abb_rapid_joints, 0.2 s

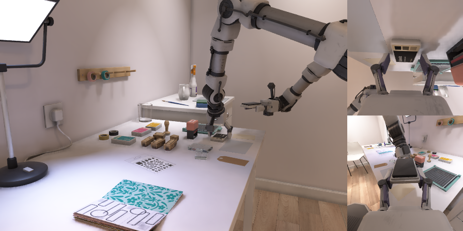R joints 95 -14 55 94 -88 40, 620 112 872, -17 98 0, 98 17 0, 54. L joints 120 19 100 73 -18 -136, 607 285 770, 33 -37 -87, 74 67 0, 74. Torso joints 584. Camera -346 873 1090, 91 -36 -21, -37 -93 0
T_ROB_R: MoveAbsJ [94.9,-14.5,54.6,94.1,-88.0,39.7], vmax, fine, tool0;
T_ROB_R: g_MoveTo 54.0;
T_ROB_L: MoveAbsJ [119.8,19.0,99.8,72.9,-18.2,-136.0], vmax, fine, tool0;
T_ROB_L: g_MoveTo 73.6;
Set_torso [583.6];

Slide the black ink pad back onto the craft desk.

T_ROB_R: MoveAbsJ [94.9,-14.5,54.8,94.1,-88.0,39.6], vmax, fine, tool0;
T_ROB_R: g_MoveTo 44.4;
T_ROB_L: MoveAbsJ [123.2,19.2,101.5,67.2,-17.6,-130.0], vmax, fine, tool0;
